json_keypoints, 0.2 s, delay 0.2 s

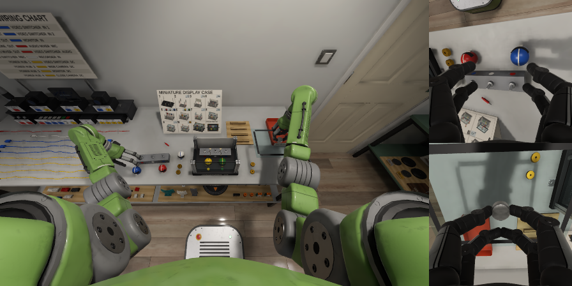R 568 -344 223, 0 0 -100, 0 100 0, 20, tips 18 -17 145, 18 19 146, -18 5 141, -18 -4 141. L 471 455 123, 1 -32 -95, 12 94 -32, 76, tips 18 47 146, 18 -45 147, -18 -46 147, -18 46 147. Base. Head 0 55. Camera 107 1 825, 57 0 -82, 0 -100 0
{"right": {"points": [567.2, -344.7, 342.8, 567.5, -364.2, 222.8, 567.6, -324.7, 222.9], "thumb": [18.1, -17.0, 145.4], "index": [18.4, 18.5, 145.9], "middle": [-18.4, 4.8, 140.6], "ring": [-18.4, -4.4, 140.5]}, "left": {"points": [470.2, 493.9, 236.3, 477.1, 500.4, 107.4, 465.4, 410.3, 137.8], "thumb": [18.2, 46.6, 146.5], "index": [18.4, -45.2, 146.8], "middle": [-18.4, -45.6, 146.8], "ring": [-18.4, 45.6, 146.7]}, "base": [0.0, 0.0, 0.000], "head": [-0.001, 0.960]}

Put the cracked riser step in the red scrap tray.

{"right": {"points": [567.3, -346.0, 343.6, 567.5, -358.0, 223.5, 567.5, -333.1, 223.6], "thumb": [18.1, 17.5, 124.3], "index": [19.4, -31.4, 108.9], "middle": [-18.4, -27.7, 116.5], "ring": [-18.4, 28.2, 116.4]}, "left": {"points": [493.5, 372.6, 319.4, 532.5, 375.5, 194.3, 454.5, 307.4, 212.6], "thumb": [18.1, 50.4, 146.0], "index": [18.4, -50.3, 146.6], "middle": [-18.4, -50.7, 146.6], "ring": [-18.4, 50.7, 146.5]}, "head": [-0.003, 0.960]}
